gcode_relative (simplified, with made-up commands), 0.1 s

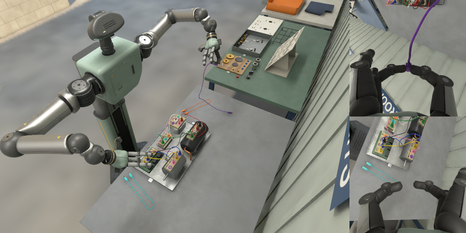R 431 -321 325, 24 52 -82, 81 36 47, 22, tips 0 -20 129, 23 103 129, 0 19 131, -23 102 129. L 491 362 477, 52 -62 -59, 28 77 -57, 6, tips 0 14 129, 23 -77 146, 0 -10 130, -23 -78 146. Base. Camera 905 -640 1247, -38 54 -75, 84 55 -4

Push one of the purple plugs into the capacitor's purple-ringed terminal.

T1 G91 G1 X0.0 Y0.0 Z0.0 A0.0 B0.0 C0.0 S21.7
T2 G91 G1 X-10.0 Y-14.2 Z-18.8 A-3.2 B5.7 C-0.3 S0.0
